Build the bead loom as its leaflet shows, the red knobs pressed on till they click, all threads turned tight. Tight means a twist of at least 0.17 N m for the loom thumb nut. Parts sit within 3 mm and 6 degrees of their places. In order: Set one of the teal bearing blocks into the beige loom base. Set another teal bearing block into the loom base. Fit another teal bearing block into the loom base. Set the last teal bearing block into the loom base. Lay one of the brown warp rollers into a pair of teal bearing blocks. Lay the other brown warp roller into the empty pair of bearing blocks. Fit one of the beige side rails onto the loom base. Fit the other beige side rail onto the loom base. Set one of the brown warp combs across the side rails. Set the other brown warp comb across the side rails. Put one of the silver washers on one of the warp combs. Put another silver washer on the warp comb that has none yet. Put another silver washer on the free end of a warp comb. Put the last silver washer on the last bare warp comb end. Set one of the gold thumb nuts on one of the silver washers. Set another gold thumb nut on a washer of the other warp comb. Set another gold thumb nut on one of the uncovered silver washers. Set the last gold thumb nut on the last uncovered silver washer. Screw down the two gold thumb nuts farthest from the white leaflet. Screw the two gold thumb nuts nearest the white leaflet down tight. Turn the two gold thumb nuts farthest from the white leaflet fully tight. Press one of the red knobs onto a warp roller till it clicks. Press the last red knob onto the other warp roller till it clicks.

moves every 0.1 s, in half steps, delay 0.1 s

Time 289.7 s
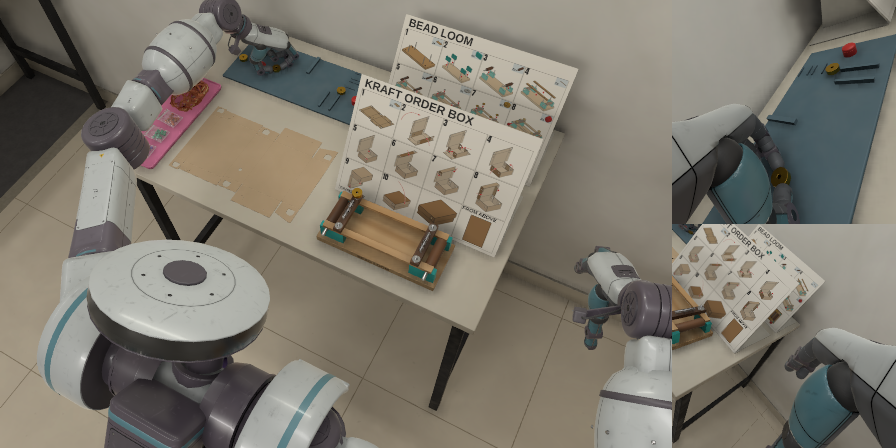C558 R600755366500600500513500599119t521486652i530630654m506630655e574740238 L440816577499600501407499462008t524463632i527423634m509446589e362762471

L500480496i501508498m500500496
L501454486t501492498i502509497m500500496
L502426470500502500500t501491497m500500496
L503400455500504500500e453454493
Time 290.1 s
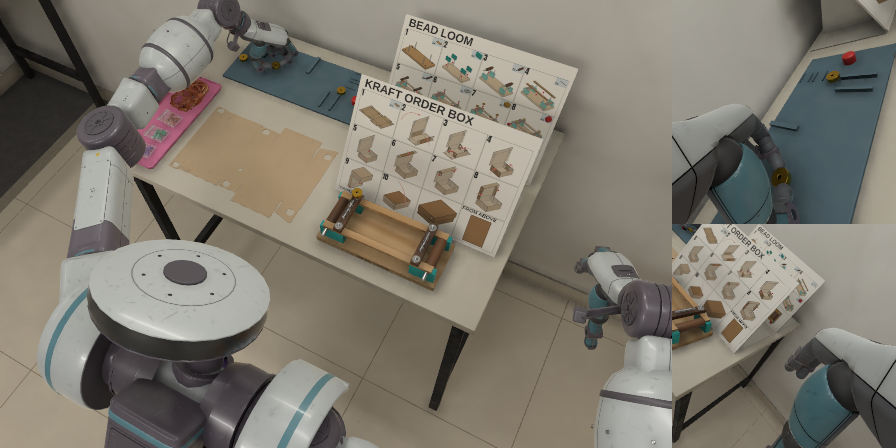C558 R600755366500600500513500599119t521486652i530630654m506630655e574740238 L440809575499600501407499462008t524463633i527423635m509446584e361760471

L502386444500506500500i501509496m500500497
L504388430
L505410416498504501500m500499498
L510438400497506499500e432478479
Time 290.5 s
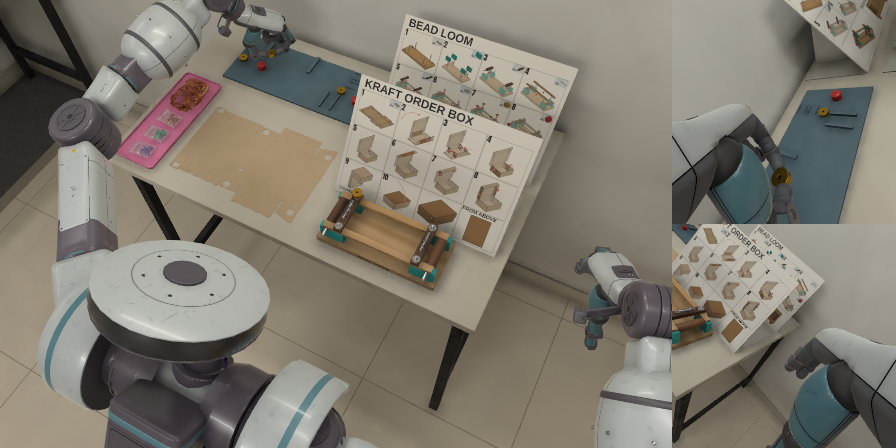C558 R600755366500600500513500599119t521486652i530630654m506630655e574740238 L441788563498600502406499465007t524463633i526423635m509446580e350752469

L513468384497506499500e428490475
L516488372497506499500e426500471
L519498365e433502472
L525502363496506500500e447500476
